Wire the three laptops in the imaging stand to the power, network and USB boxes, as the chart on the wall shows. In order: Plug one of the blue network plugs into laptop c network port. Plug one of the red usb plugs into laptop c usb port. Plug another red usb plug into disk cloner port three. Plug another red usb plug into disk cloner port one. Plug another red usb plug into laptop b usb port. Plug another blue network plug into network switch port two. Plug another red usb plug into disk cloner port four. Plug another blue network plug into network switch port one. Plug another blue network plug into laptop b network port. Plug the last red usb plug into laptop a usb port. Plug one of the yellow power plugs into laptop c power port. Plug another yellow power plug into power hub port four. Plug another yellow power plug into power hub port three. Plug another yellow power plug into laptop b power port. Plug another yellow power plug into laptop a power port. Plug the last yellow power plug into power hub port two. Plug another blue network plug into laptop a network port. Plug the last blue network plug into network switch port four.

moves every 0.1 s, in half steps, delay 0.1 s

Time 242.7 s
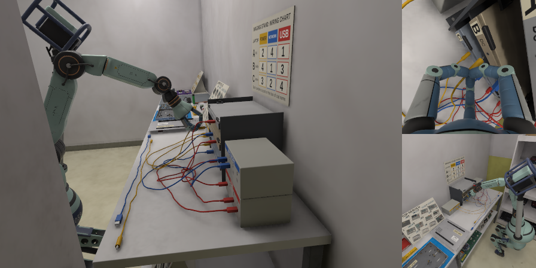C518 R494577515558582505547472416001t500493633i507504630m493507633e379500487

R510500500
R512500502
R510500500
R510502498
R508506496
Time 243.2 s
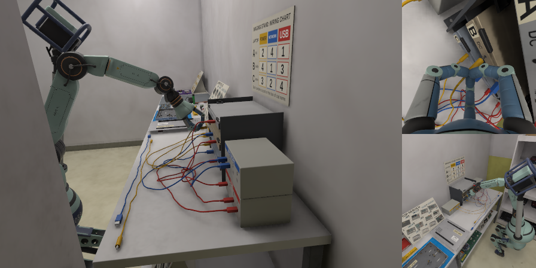C518 R496578515558582505547472416001t500493633i507504630m493507633e381501487

R507508495
R507508495
R506502499500502500500
R506498505498504499500
R508496506497506500500
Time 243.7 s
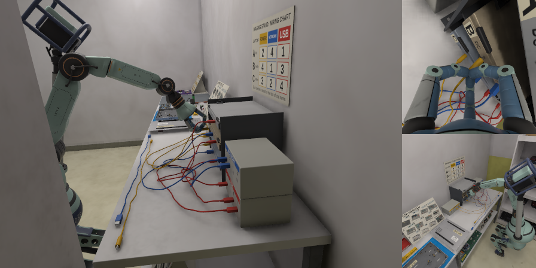C518 R498579514558582504546472416001t500493633i507504629m493507633e382501487

R512498505497508500500t500507495i497498498m509492493
R515500504t500508494i496497497m510492492
R515500504
R516500503
R517500501
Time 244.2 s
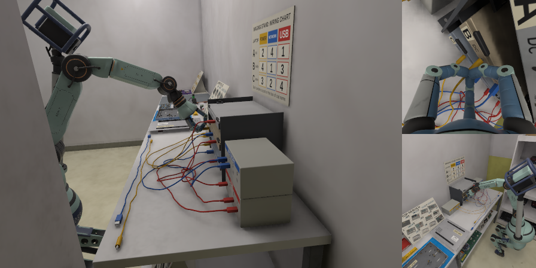C518 R499578515558582501543470415001t500492633i507504629m493506633e384503489

R514500501
hold
hold
R497500500
R483496499t500504496i500500499m505495494
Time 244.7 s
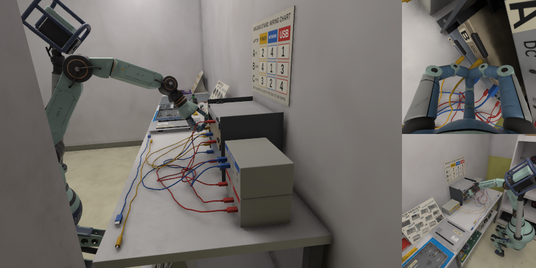C518 R500578515558582501543470415001t500492633i507504629m493506633e385503489

R463484498t500494499i506504502m496500498
R448468491t500486501i511506503m489503499
R449470468500506503500t500486501i510506503m487505501
R457486442501514506500
R463502423501522506500m496502501
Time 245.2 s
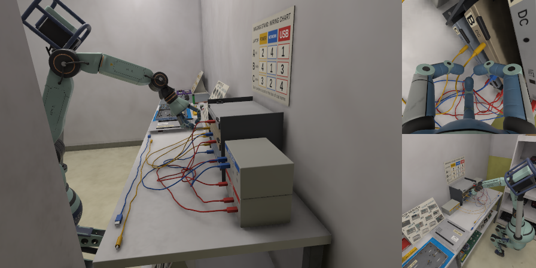C518 R490573510557582499540471413023t500480633i516509632m484509632e375498486

R463512410501526506500
R465516407501528506500
R467518405499530504500
R465518404500532503500
R465516404500532503500
